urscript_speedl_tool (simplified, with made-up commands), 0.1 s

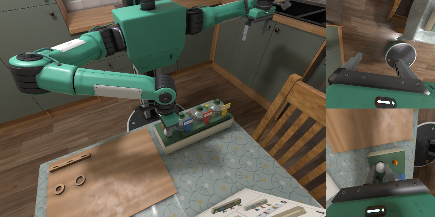R -16 528 401, 0 100 0, -41 0 91, 25. L 434 350 835, 1 100 0, -91 1 -42, 110. Camera 635, -4 71 70, 100 6 0

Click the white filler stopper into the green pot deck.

right: speedl(in_tool([-0.002, -0.005, 0.018, 0.00, 0.00, 0.00]), a=5)
right: rq_move(252)
left: speedl(in_tool([0.000, 0.000, 0.000, 0.00, 0.00, 0.00]), a=5)
left: rq_move(0)
